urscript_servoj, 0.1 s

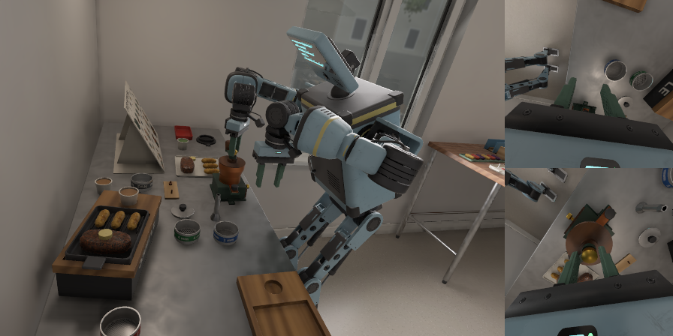R joints 127 13 -92 90 -78 91 116, 482 -8 180, 1 0 -100, 63 78 1, 36. L joints 132 54 -93 109 -77 97 -36, 464 267 203, 1 0 -100, 100 -4 1, 46. Torso joints 428. Base. Camera 858 1019 637, -37 -83 -43, -93 33 16
servoj([2.2175, 0.2355, -1.5973, 1.5747, -1.3669, 1.5896, 2.0191]) # right
rq_move(172) # right
servoj([2.3015, 0.9392, -1.6281, 1.9085, -1.3432, 1.6887, -0.6339]) # left
rq_move(148) # left
set_torso([0.428])
set_base([0.000, 0.000, 0.0000])

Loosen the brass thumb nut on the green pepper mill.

servoj([2.2327, 0.2323, -1.6150, 1.5717, -1.3548, 1.5776, 2.3635]) # right
rq_move(255) # right
